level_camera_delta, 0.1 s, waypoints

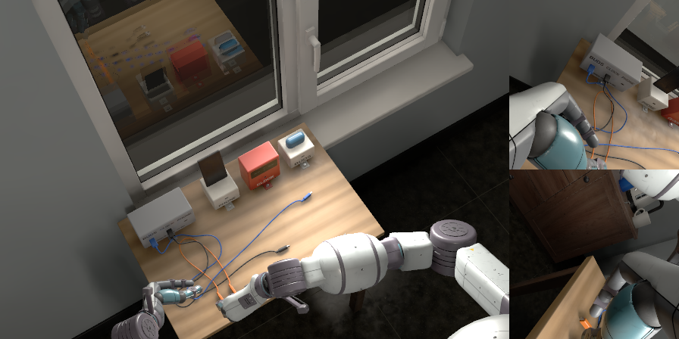R -180 1892 600, -29 86 43, -82 1 -58, 8, tips 21 38 153, 23 78 154, 8 54 93. L -284 1811 609, 78 49 39, 62 -57 -54, 8, tips 21 -38 153, 23 -78 155, 9 -54 93. Base. Camera 1946, -6 88 46, 100 7 0

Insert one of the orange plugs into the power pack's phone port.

R495504502498501500500t500501499i500501500m500500500 L500499500500499500501t500500501i500500500m500500500 B500500500
